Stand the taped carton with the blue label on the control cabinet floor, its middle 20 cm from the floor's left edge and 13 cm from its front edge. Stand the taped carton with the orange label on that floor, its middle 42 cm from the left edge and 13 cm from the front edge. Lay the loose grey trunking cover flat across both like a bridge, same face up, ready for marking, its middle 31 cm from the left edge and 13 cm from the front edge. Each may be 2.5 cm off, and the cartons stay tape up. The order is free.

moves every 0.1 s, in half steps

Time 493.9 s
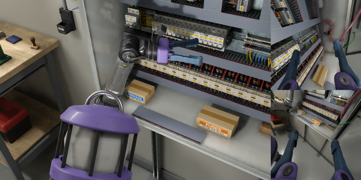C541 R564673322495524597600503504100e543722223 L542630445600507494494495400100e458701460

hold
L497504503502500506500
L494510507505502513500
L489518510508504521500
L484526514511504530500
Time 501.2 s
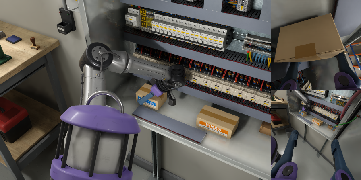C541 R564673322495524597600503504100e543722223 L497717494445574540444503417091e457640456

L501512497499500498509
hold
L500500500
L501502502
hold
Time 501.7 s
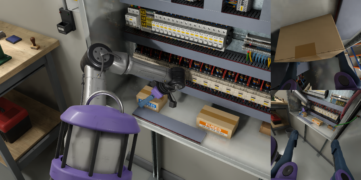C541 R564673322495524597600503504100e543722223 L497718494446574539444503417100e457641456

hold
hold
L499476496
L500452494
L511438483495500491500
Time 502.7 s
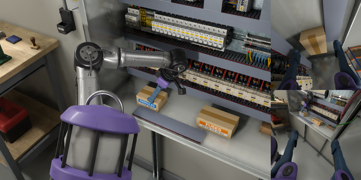C541 R564673322495524597600503504100e543722223 L510705483468591525444504417100e450638455

L556502462480502469500
L555502463480502469500
L555502463478500470500
L555500463478500470500
L557500464480502469500
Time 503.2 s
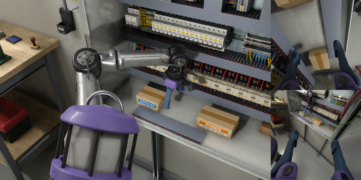C541 R564673322495524597600503504100e543722223 L525705473497600506444503417100e448646458

L557500464480502469500
L556500462480500469500
L556498462480500469500
L555498463480502469500
L555498463477502468500
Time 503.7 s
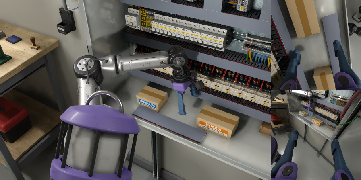C541 R564673322495524597600503504100e543722223 L541705462525596487444504417100e447655461

L556498462477502468500
L556498462480502469500
L556496462480502469500
L555496463480500469500
L553498465480500469500
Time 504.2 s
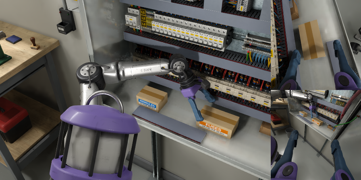C541 R564673322495524597600503504100e543722223 L556704452551580469444503417100e448664463

L551496466481502471500
L541496472485502476500
L529498481489500483500
L514500493
L504500499497500497500
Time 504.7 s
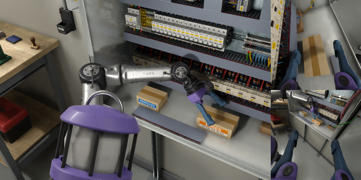C541 R564673322495524597600503504100e543722223 L564703447562568461444503417100e450665463

hold
L500500500
hold
hold
L512518504
L524536506
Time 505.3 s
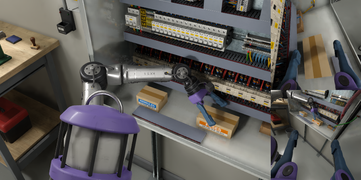C541 R564673322495524597600503504100e543722223 L566706447563567460444503417100e451664463

L530550502
L526554497
L519546495
L516532496
L508518497
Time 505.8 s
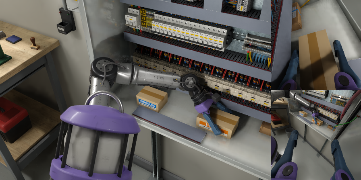C541 R564673322495524597600503504100e543722223 L572717446562567460444503417100e460659462

hold
hold
L500500500500500500489
L500500500
hold
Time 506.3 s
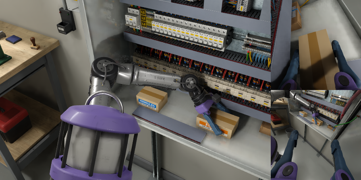C541 R564673322495524597600503504100e543722223 L572718446563567461444503417091e460659462

hold
hold
hold
L499486496
L496474495
L496470495
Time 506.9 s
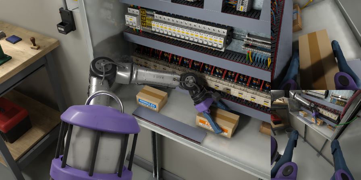C541 R564673322495524597600503504100e543722223 L571714446563567461444503417091e459659462

L496474495
L497484497
hold
hold
hold
L481498513
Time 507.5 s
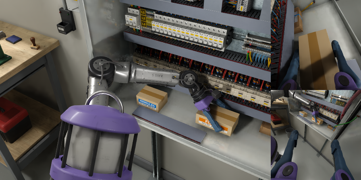C541 R564673322495524597600503504100e543722223 L571712445563567460444503417091e458658462

L460500525
L442502534
L435504537e436652500
L447516530e460652489
L466534523
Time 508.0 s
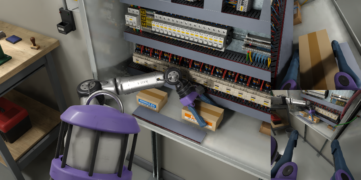C541 R564673322495524597600503504100e543722223 L557713454563567460444503417091e444687462

L488526509
L494518502503500501509
hold
L500500500500500500500
hold
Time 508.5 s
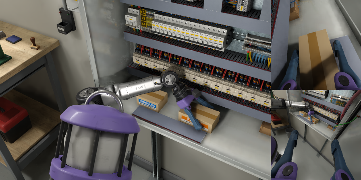C541 R564673322495524597600503504100e543722223 L555718455563567461444504417100e443692461

hold
hold
L499478498
L494454496500500500494
L471438496501500504500
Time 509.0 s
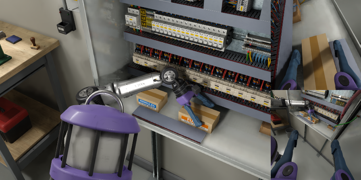C541 R564673322495524597600503504100e543722223 L554711454563568461444504417098e443691461

L445438497503500508482
L421462499503502509500
L401488504504500511489
L394500507503500514500
L398500506503500514495
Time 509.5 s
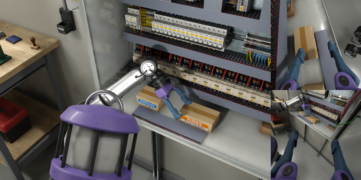C541 R564673322495524597600503504100e543722223 L530704455556574464444501417067e436705455

L418500503502500512500
L443502502503502509500
L471502502
hold
hold
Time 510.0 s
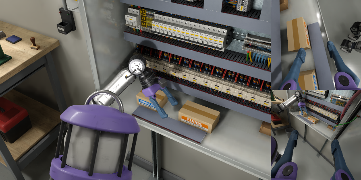C541 R564673322495524597600503504100e543722223 L520704456552578465444500417066e432711452

hold
hold
L501520502
L501542504
L501558502
L501564502
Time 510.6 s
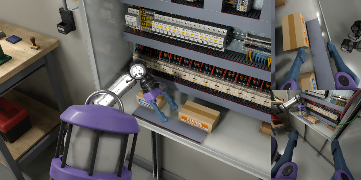C541 R564673322495524597600503504100e543722223 L520710456552578465444500417066e431714449

L500554500
L498538501e487510488
L498522501
L500510500
hold
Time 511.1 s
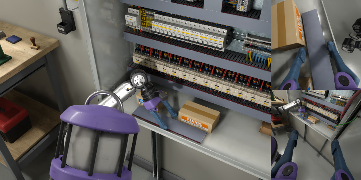C541 R564673322495524597600503504100e543722223 L520721456552578465444500417066e428717446

hold
L500500500500498500487
hold
hold
hold
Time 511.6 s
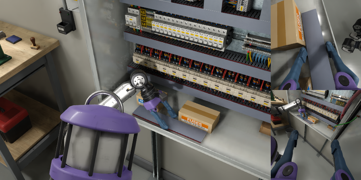C541 R564673322495524597600503504100e543722223 L520721456552578465444500417058e428718446

hold
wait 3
L500482500
L500462500
L500444500
L500436500
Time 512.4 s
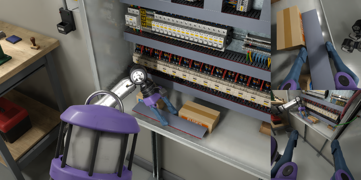C541 R564673322495524597600503504100e543722223 L520714456553578465444500417057e429715449

L500444500
L500460500
L500478500
hold
hold
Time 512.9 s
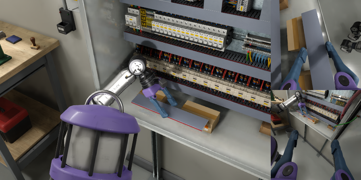C541 R564673322495524597600503504100e543722223 L520704456552578465444500417057e432710452

hold
L509502520
L520500542
L531500561
L535502572
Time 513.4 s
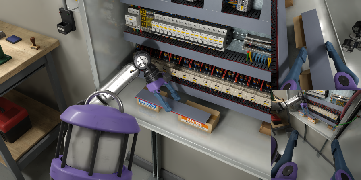C541 R564673322495524597600503504100e543722223 L525704466552578464444500417057e435705455

L528512558
L516520532
L507516514
L501510504500500500514
hold
